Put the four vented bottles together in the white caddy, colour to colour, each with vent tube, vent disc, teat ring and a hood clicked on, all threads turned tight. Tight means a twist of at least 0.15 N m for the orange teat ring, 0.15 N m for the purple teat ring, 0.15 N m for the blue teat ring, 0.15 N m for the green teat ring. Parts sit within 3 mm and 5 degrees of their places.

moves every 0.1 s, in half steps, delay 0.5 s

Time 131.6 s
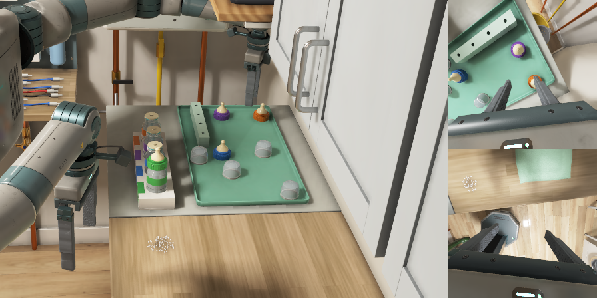C530 R443724521500600500489500401128e413667442 L537749743499600498515502599062e452674740

hold
hold
hold
hold
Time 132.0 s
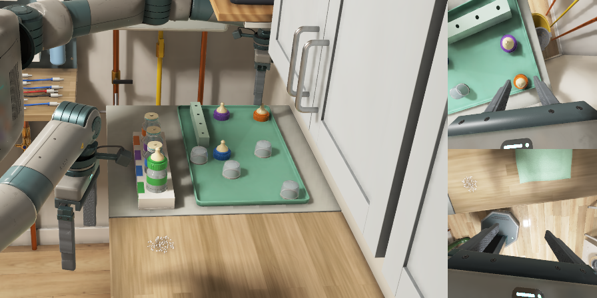C530 R443724521500600500489500401128e413667442 L541751749500600499503501600062e457675736

L500496496
hold
hold
L498496497
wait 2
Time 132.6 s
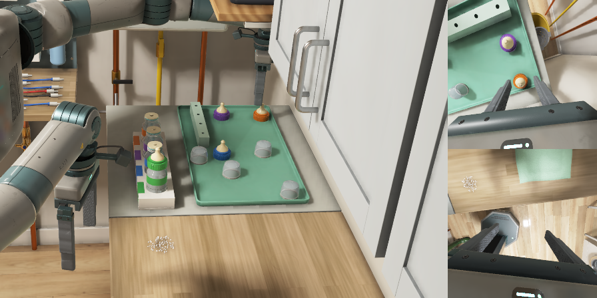C530 R443724521500600500489500401128e413667442 L541751749500600500504500600062e457675735

hold
L511506491
L523518484
L525540483
L516560488
L504570495
L499568498
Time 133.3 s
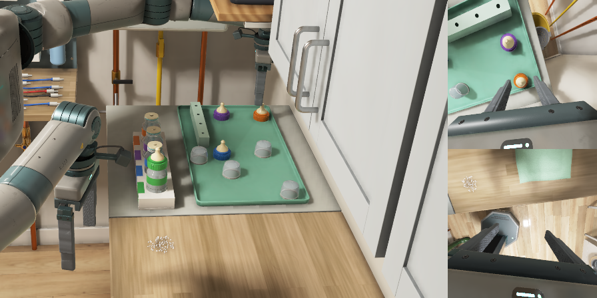C530 R443724521500600500489500401128e413667442 L541751749500600500504500600062e457675735

L497548499
hold
hold
hold
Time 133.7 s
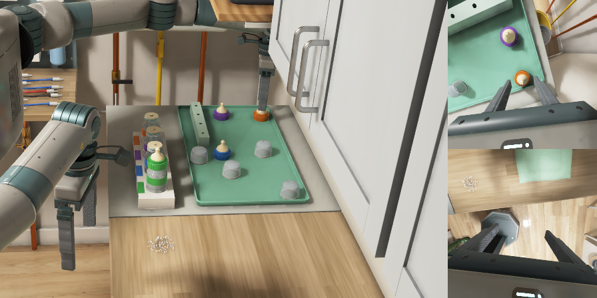C530 R443724521500600500489500401128e413667442 L545756747500600499504501600062e461678731

hold
hold
hold
hold
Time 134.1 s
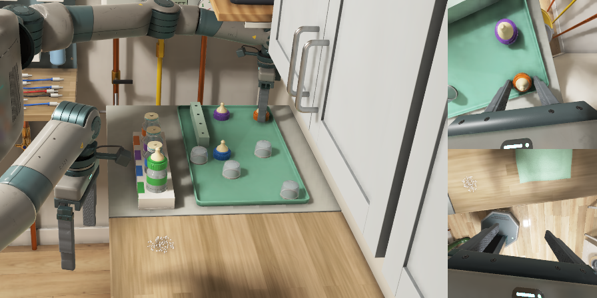C530 R443724521500600500489500401128e413667442 L545765747500600499504501600062e463682729

L495498499
hold
hold
L496498500
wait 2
L497496499500500500460
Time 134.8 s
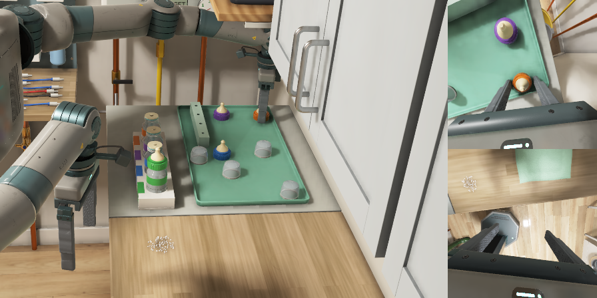C530 R443724521500600500489500401128e413667442 L545765747500600499504501600062e462683729

L496496498500500500460
L496496498500500500460
L496496498500500500490
L495484499500500500490
